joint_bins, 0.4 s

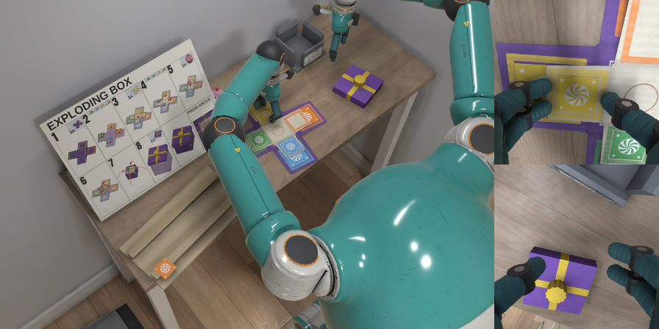R joints 133 68 -119 76 119 -72 78, 600 -321 887, -1 -1 -100, 59 -80 0, 57, tips 0 -38 145, 12 37 146, -12 37 146. L joints 114 20 -82 57 -89 82 -122, 579 -61 800, 2 0 -100, -100 5 -2, 44, tips 0 31 146, 12 -30 147, -12 -31 147. Torso joints 387. Base. Camera -162 503 2021, 43 -29 -85, -56 -83 0

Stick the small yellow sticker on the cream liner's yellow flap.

128 128 128 128 128 128 128 117 128 128 128 128 128 128 128 128 128 129 129 128 129 129 129 128 99 128 129 128 128 128 128 128 128 128 128 128 128 128
